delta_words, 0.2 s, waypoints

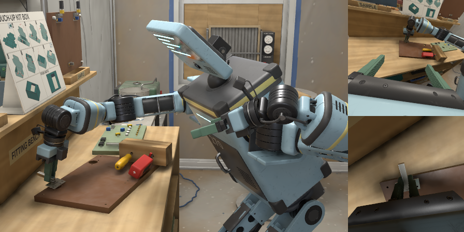R -408 548 1370, -19 98 7, 33 0 94, 13. L 84 305 1094, -81 39 44, 48 0 88, 110. Base. Camera 600, 0 24 97, 100 0 0

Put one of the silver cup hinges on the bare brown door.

R up 2 ccw 1 close 13 L down 1 tipaway 0 B501500500
